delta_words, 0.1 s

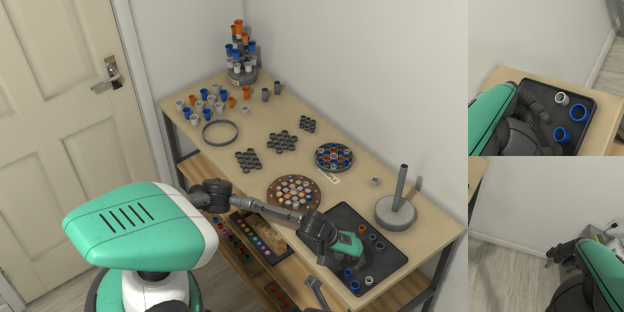R 188 1134 508, 0 100 0, 97 0 23, 96, tips 15 -12 123, 21 106 124, 4 106 125, -13 107 122, -28 104 102. L 227 1346 845, 3 100 0, -100 3 1, 20, tips 15 -22 124, 15 -72 126, 6 -43 74, -10 -40 66, -22 -39 60. Base. Camera 1395, -6 71 70, 100 8 0

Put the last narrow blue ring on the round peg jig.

R right 0 L right 1 down 6 near 2 tipright 1 open 1t500500500i500500500m500500500r500500500l500500500 B500500500
